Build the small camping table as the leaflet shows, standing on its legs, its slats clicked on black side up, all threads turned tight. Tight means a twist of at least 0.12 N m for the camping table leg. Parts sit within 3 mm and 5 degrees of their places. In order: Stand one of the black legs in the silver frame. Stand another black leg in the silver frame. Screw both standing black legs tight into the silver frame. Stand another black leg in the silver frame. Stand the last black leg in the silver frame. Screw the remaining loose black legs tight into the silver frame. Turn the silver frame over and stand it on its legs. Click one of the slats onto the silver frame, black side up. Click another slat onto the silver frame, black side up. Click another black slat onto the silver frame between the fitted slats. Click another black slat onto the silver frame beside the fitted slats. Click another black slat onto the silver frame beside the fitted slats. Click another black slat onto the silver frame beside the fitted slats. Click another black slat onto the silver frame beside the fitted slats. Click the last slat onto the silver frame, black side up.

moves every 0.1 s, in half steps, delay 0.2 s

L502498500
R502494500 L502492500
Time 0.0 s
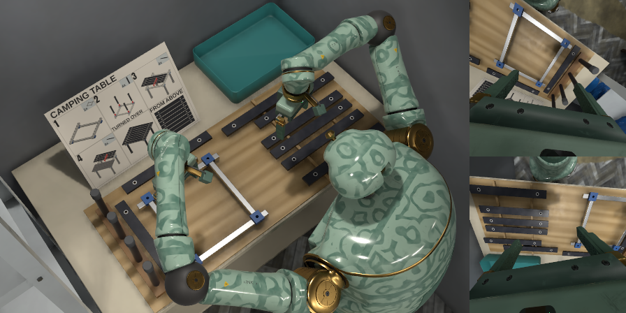C560 R532815461500600500442500418110e587771505 L457810407499600501442500418110e469774337

R504480497e502486498 L504480497e514470496
R505462495500500502500e505470493 L504462497e521446493
R505448495e507456491 L506446497502500502500e524436497
R504442497e508452487 L504442497e522438499
R500448500e506454487 L500448498e520444501
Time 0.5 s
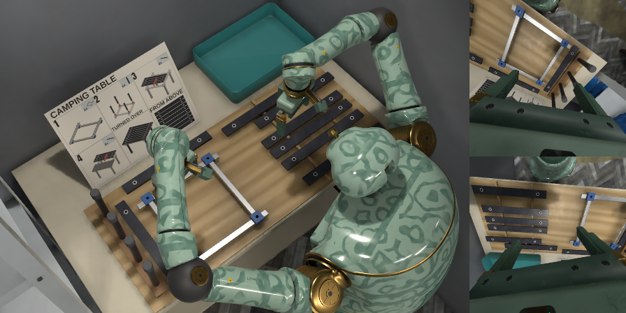C560 R532810461500600500442500418110e588768505 L458805407499600501442500418110e471768337

R498460502e507460489 L498460500e514454502
R500462500e505462491 L500462500e512458502
R500464500e505462491 L502462500e511460505
R500464500e505462491 L500464500e509460505
R498470502e503464494 L498472500e507464505
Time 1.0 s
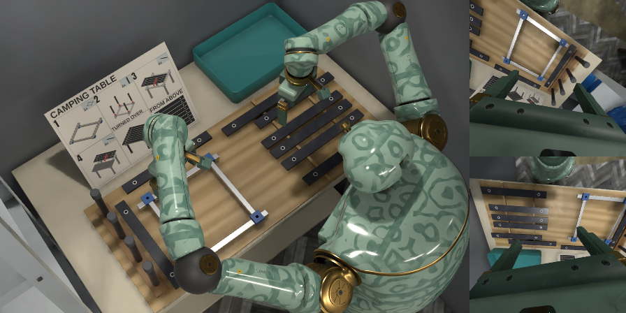C560 R532796461499600500442500418110e590756502 L458791407498600502442500418110e476754337

R498482502e501474496 L498484502500500500500e504472503
R500494500500500498500
R500500500
L498498500500500500500
L500496498
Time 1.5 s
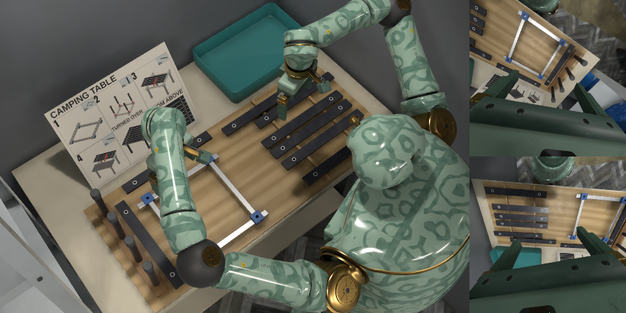C560 R532792461500600500442500418110e591749500 L458787407498600501443500418110e478746338

hold
L502498500
L501500504502498500500
L499504510504496499500
L498506516508494501500
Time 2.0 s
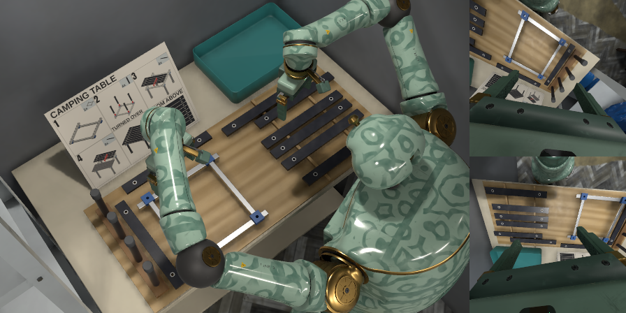C560 R532792461500600500442500418110e591749500 L458787407498600501443500418110e478746338

L495506525512490502500
L492508531516488502500
L491512540520486501500
L488512548525482503500e492512499
L483510555529480502500e492512501
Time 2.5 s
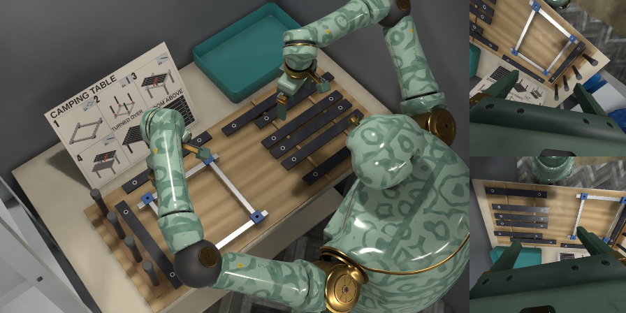C560 R532792461500600500442500418110e591749500 L456789413497599510448507415110e476749338

L480506561535482503500e490518497
L479504567539482505500
L473496574543480506500
L472488576549482506500
L472478578553484505500
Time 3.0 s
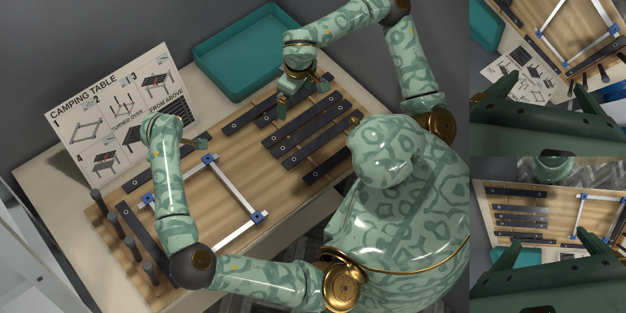C560 R532792461500600500442500418110e591749500 L451791430490591539464533413110e474753339

L472466578557486505500
L476456576559490506500
L479444571564494508500e489528495
L482432563566498510500
L477428539562498514500
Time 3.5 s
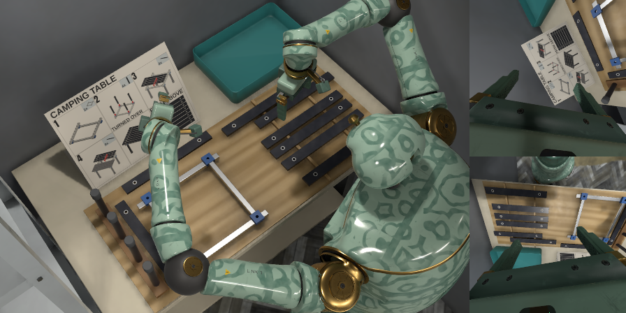C560 R531792461500600500442500418110e591749500 L443783451480562576471570435110e470761339

L467436506551494522500e496512472
L465446480542496527500e501498464
L480454468534502530500e504494457
L496460470528510529500e505496461
L511456478524518531500e503498475
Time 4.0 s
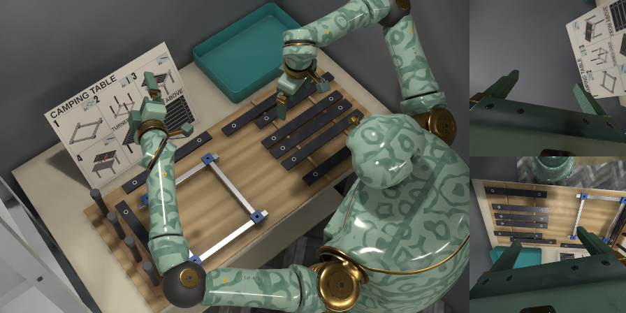C560 R532792461500600500442500418110e591749500 L436767455472516595457586472110e469765333

L521446487521524534500
L531448490517528536500
L539456491513530537500e501500494
L543474488504530534500e499502496
L541494487496530531500e501498496
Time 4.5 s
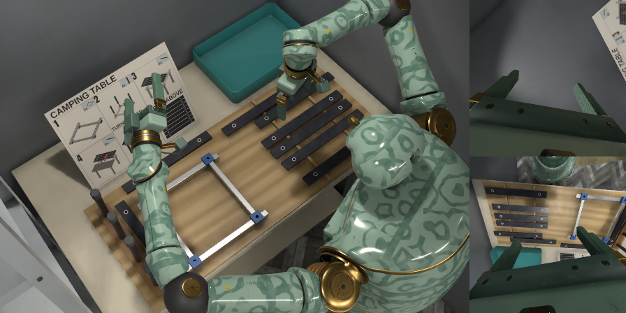C560 R532792461500600500442500418110e591749500 L441755450490492599431572499110e470763327

L540508483490530530500e504490497
L536522481485528526500e503494496
L530528480481524523500e502496498
L521536479479520521500e502496498
L515538478478518517500e502494500
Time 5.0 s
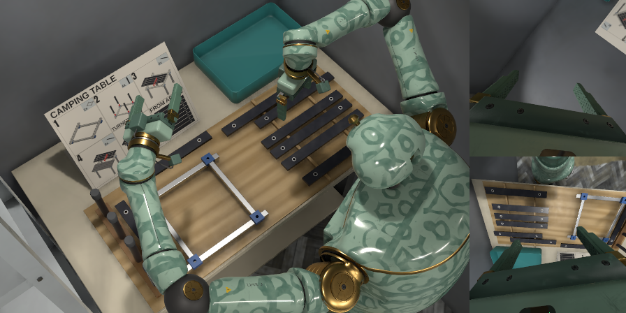C560 R532792461500600500442500418110e591749500 L451757446518500598416552516110e471763326

L509538477478514515500e502494500
L505536477478510513500e502496498
L503534479479508511500e500498500
L502528482481506509500e500496502
L498522484485504506500
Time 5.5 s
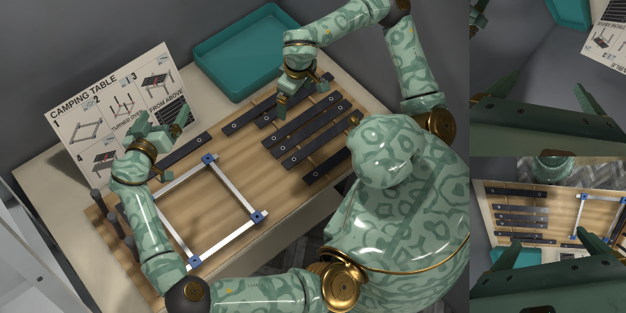C560 R532792461500600500442500418110e591749500 L453766441529521593412544517110e471762325

L498516488490504503500
L499510492494502503500
hold
L502498500498500500500
hold
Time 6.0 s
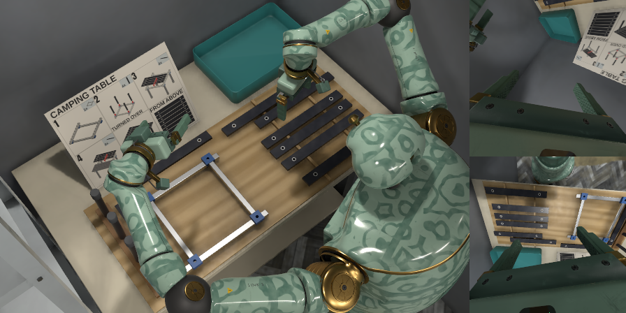C560 R531792461500600500442500418110e591749500 L453772437531534589410541515110e471761325

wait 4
L502498498
hold
hold
hold
B501505494
B503516479
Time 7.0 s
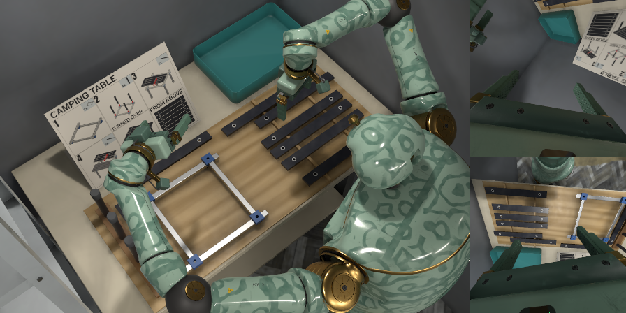C560 R532792461500600500442500418110e591749500 L453772437531534589410542515110e472761325

L500500498 B506530461
B508541446
B510548439
B510549437
B509544442
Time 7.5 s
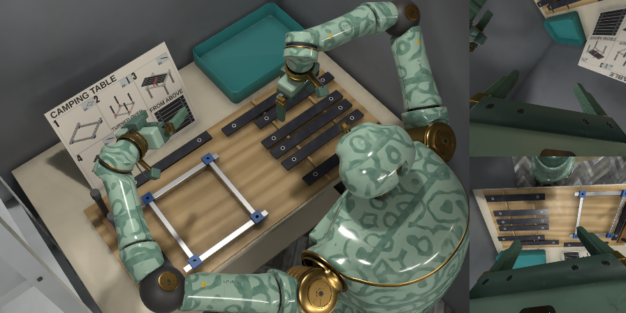C560 R532792459500600500433500426110e595749492 L451772444542534584413542526110e459761329

B507535454
B504522471
hold
hold
hold
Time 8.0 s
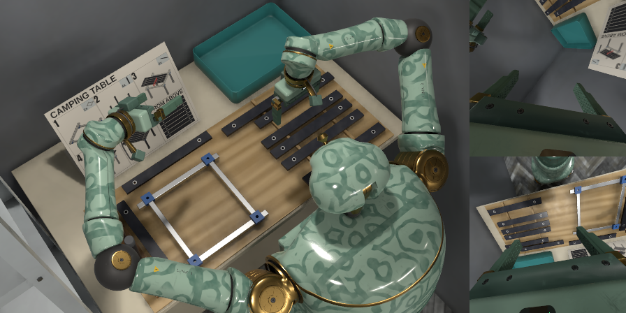C560 R532792455500600500421501438110e600749476 L449772454555534576419542540110e436761341

hold
hold
hold
hold
hold
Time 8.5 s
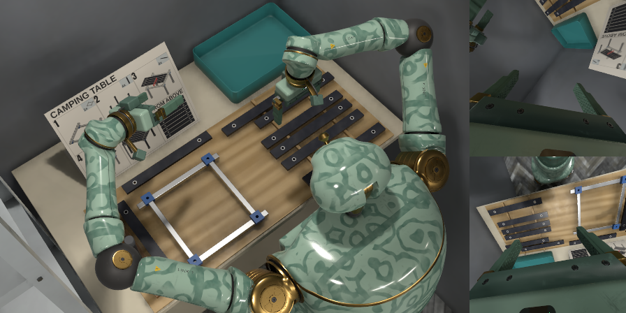C560 R532792455500600500421500438110e600749476 L450772454555534576418542540110e436761341

Le496512499
Le490528501
Le487540506
Le487546506
Le489542508
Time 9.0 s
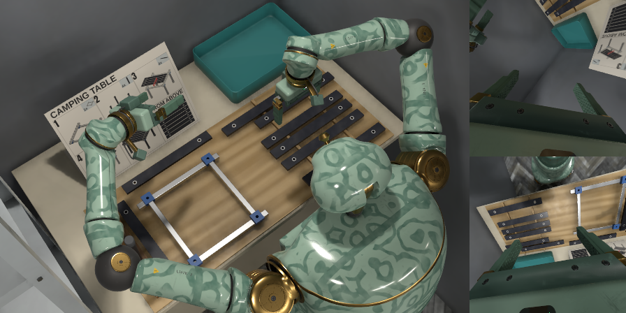C560 R532792455500600500421500438110e600749476 L450772454555534576418542540110e435763342

Re500500500 Le491540509
Le493542511
Le494542515
Le496544515
Le498540514
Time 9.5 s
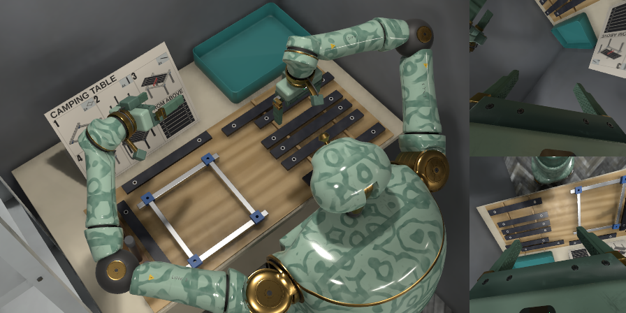C560 R532792455500600500421500438110e600749476 L450772454555534576418542540110e432775343

hold
Le499512508
hold
hold
L500498498500500502500
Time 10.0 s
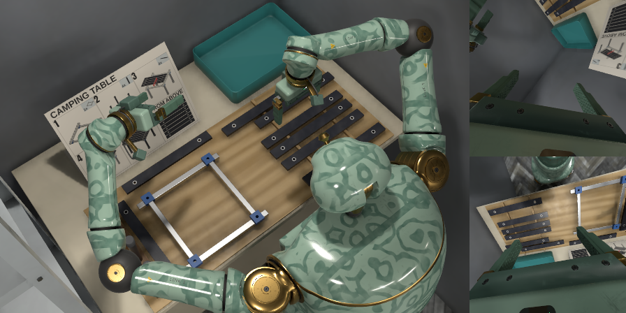C560 R532792455500600500421500438110e600749476 L450772454555534576419542540110e432783346

R503504506500500500460 L496504497498500502460
R506520529500504500460 L478526489489500509460
R509540555500506500460 L459552479478500515460
R510552575500508500485 L446566473472500520485
R511558585500508500500 L442572469471500522500
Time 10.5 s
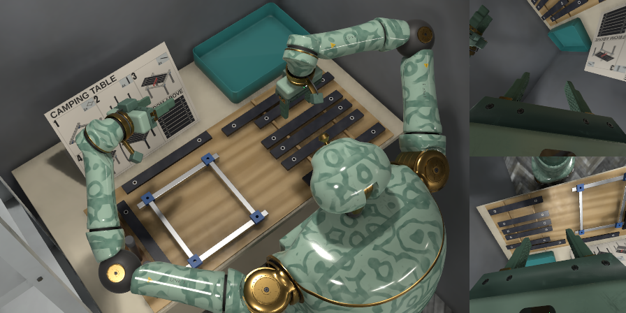C560 R533795459500600500420500439059e601750477 L447776453553541574417540538059e432782346

R513560585500508500500 L439574468469500524500
R513560585502508500500 L439574468467500525500
R513560587502508502500 L437574468467502525500
R513558587502508502500 L437574468469500524500
R513560587502508500500 L437574466469500524500
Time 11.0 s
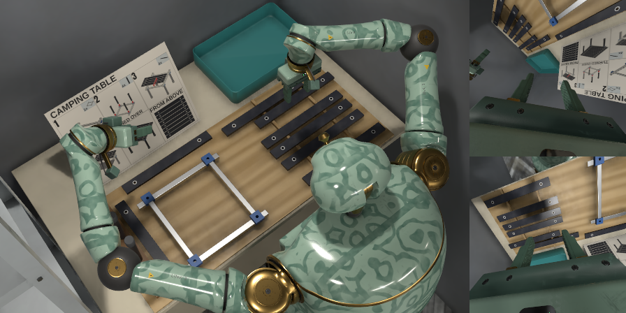C560 R536810482501600500416500445055e607760481 L431795444542569558409532528055e432778346

R513556581502508500500 L437572466467500525500
R511546569500508500500 L437572466467500525500
R509534551500508500500 L437570466469500524500
R503518526 L437570464469500524500
R501504506 L435570464469500524500
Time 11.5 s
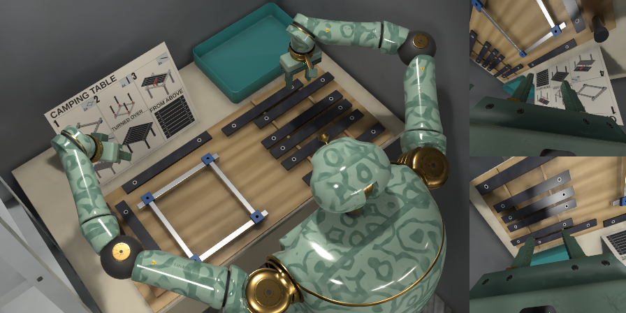C560 R539825503501600499412500452055e609768484 L414815436525590535404518521055e433776352

L437570466469502524500
L439566468469502524500
L448554473475500521500
L461542479480500517500
L478522487489500509500
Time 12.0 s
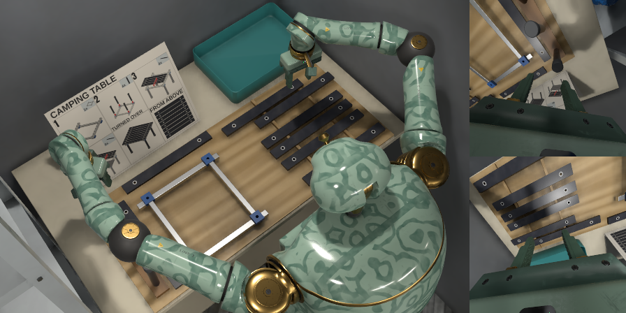C560 R539826505501600500412500453055e608770484 L398831427507599510402505519055e436778362

L491508495
L498502498498500502500
L502500500
R500500500
hold
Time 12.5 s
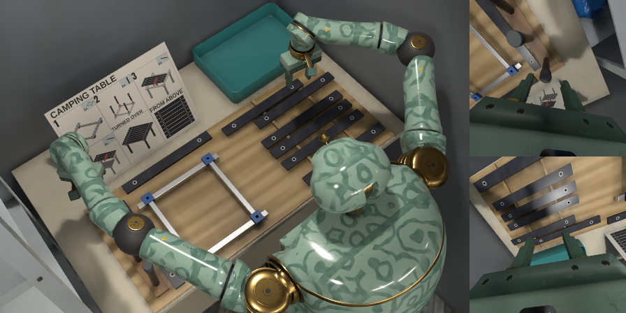C560 R539826505500600500412500453055e608770484 L392838424499600501402499518055e438781367

L500504500500500500495
L504520501
L508538503
L506546501
L504548501
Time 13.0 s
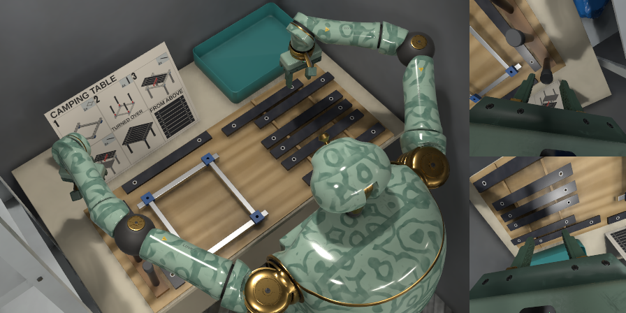C560 R539826505500600500412500453055e608770484 L393841425499600500402499519050e438782367

L502542500
L500534500
L500520500
L502508500
hold
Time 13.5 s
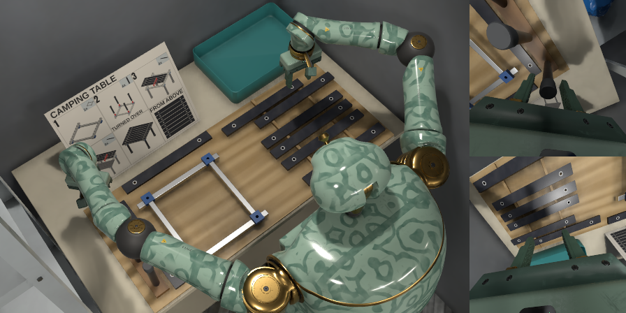C560 R539826505500600500412500453055e608770484 L393852425499600500402499519050e438788367

hold
L500498500500500500468
hold
hold
hold
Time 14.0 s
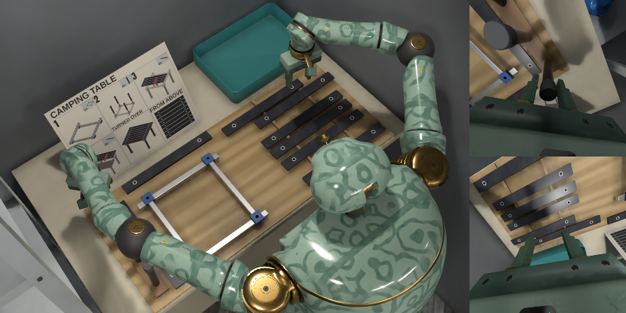C560 R539826505500600500412500453055e608770484 L393852425499600500402499519026e438788367

L500498498500500500490
L502478498500500500490
L502446498
L506418501500498500500
L513404506500494500500
L535418522500494500500
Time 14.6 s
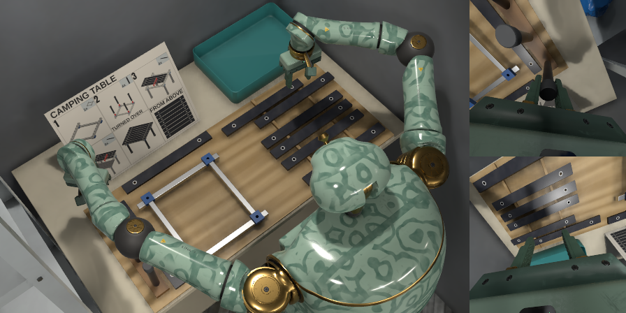C560 R539826505501600500412500453055e608770484 L394845425499600500402499518025e437786366

L564450538500494500500
L585478549498492500500
L592492554500492498500
L594500556500494498500
L592502554500494500500
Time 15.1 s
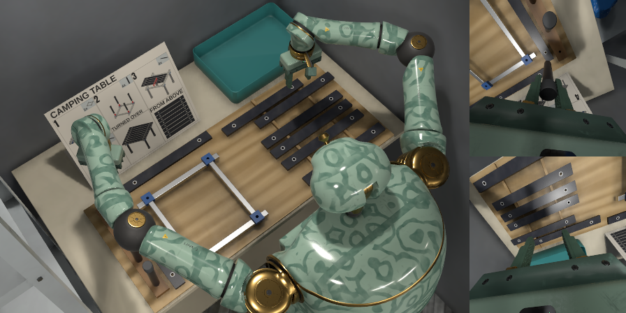C560 R539826505501600500412500453055e608770484 L408830434498600500401498512025e439776367

L592502556500492500500
L594500556502492500500
L594500556502494498500
L592500554500494498500
L592500554500492500500
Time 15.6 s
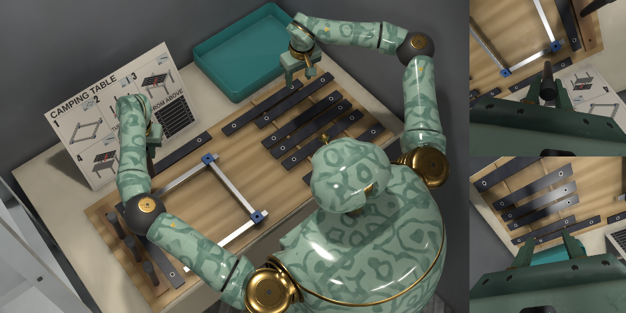C560 R539826505501600500412500453055e608770484 L433831449498600500400498505025e444775376

L592500554500492500500
L592500554502494500500
L590500555502494500500
L581500550500494500500
L566500540500494500500
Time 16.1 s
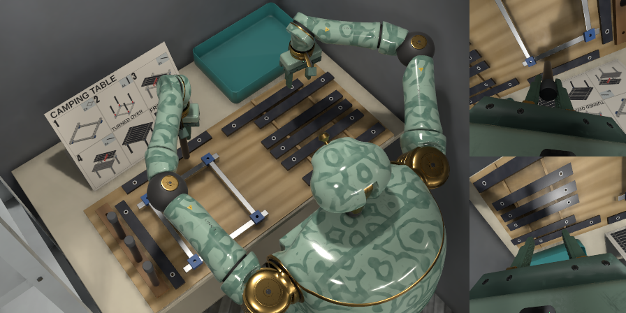C560 R539826505501600500412500453055e608770484 L457832464499600500400499499025e455776390

L542498525502494500500
L520498512
L504498501
hold
hold
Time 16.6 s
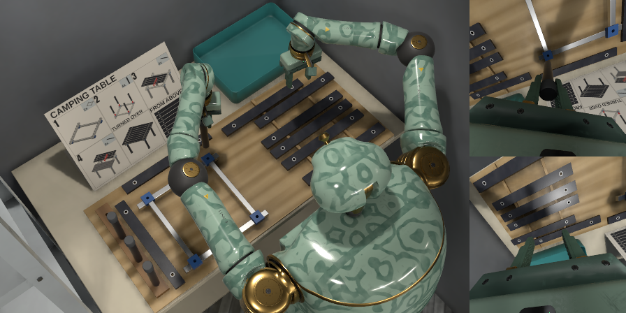C560 R539826505500600500412500453055e608770484 L469832472499600500400499494025e466777399

L504518485
L507538473
L503544477
L501534490
L502522498
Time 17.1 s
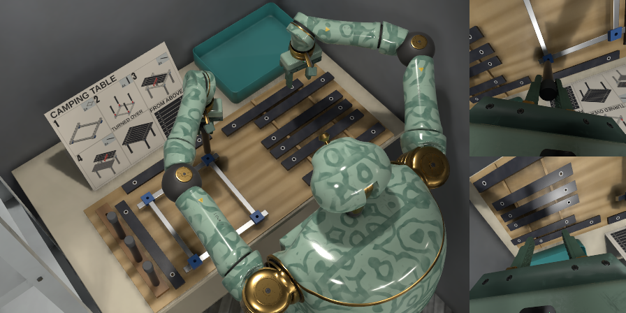C560 R539826505500600500412500453055e608770484 L470837469499600500400499494025e462779397

L500514500
L500510498
L500510498
L500510498
L500510500500508500500
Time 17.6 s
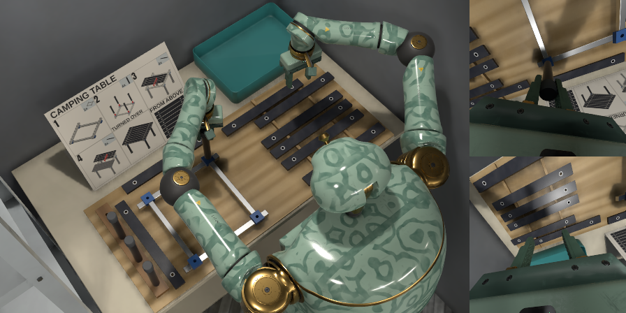C560 R539826505500600500412500453055e608770484 L470842468499600500400499494025e461782396

L502506500500546500500
L502502498498586500500
L502502498498608500500
L500502498498612500500
L500500498498614502500
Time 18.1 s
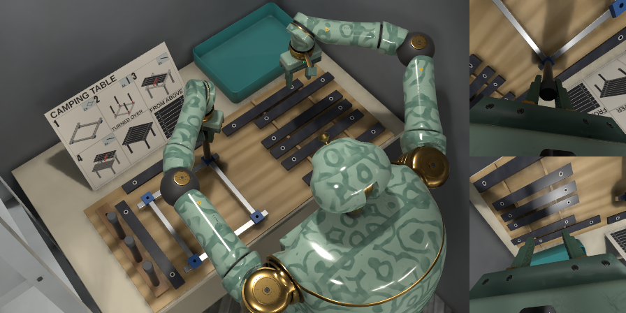C560 R539826505500600500412500453055e608770484 L470844468499600500407499535025e461783396

L498500498498606502500
L498500500498568502500
hold
hold
hold
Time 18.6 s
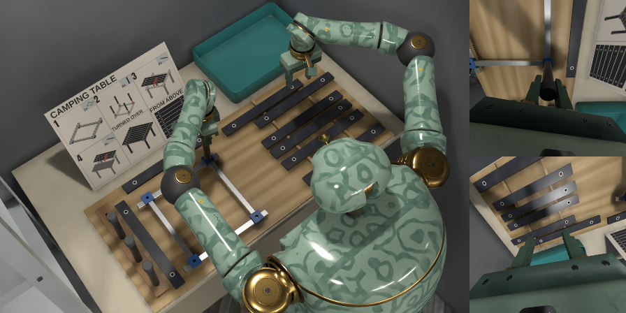C560 R539826505500600500412500453055e608770484 L470844468499600500462500592025e462781396

L498500500500502502530
hold
hold
hold
L502484498500492500500
L502458498500478500500
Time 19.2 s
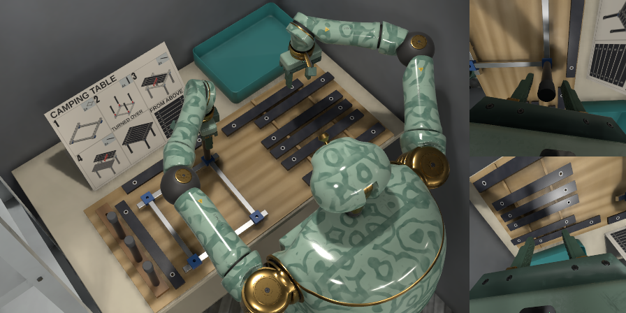C560 R539826505500600500412500453055e608770484 L470844468499600500463500593055e462781396

L497436494500468500500
L490424487500464500500
L472438471500464500500
L451470450500466500500
L435494434500466498500
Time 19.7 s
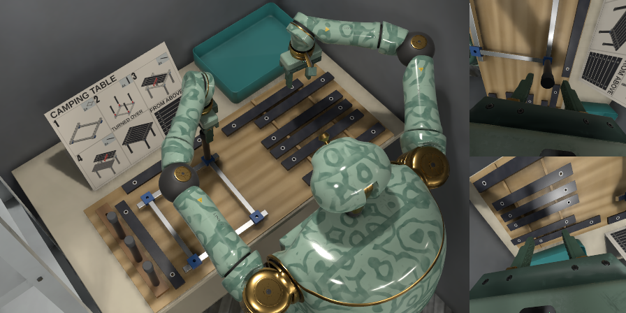C560 R539826505500600500412500453055e608770484 L470835468499600500448499585055e461774395

L432500430500464498500
R485500490 L435500432500464500500
R459502477 L435502432500466500500
R433502464 L432502430500466500500
R417502454 L430502430498466500500
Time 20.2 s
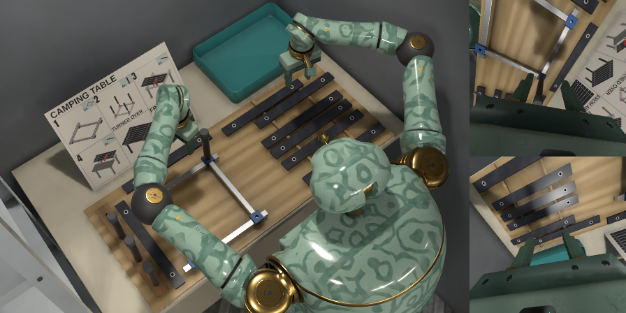C560 R538826504500600500412500453055e607770484 L454829451499600500421499561055e447771379

R413504451 L433500432498466500500
R413506451 L435500432500464500500
R411506451500498502500 L435500432500464500500
R411504451 L435502432500466498500
R411504451 L435506432500466498500e484500440
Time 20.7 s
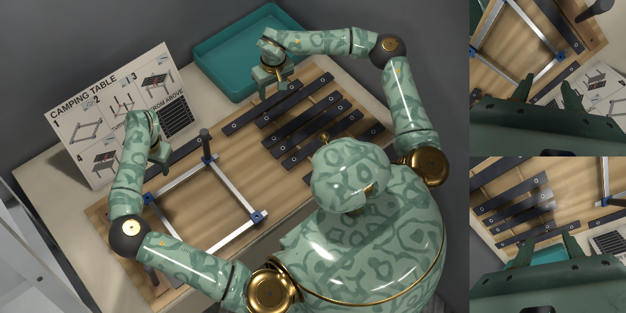C560 R519827494501600500412501453055e588770483 L437829435499600500407499536055e437772360

R413504453 L435514434500466500500
R413504453 L437520436500466502500
R413506453 L442528439498466500500
R411506453 L449528450498466500500
R413504453 L463522463500466500500
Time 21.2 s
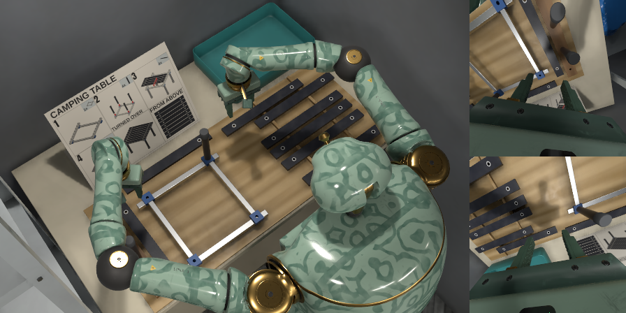C560 R493829480501600500412500452055e565771474 L418832416500600501400500501055e432774343

R422504458 L479512477500474500500
R439502466 L492504487500486500500
R461502479 L499500496
R481500490
hold
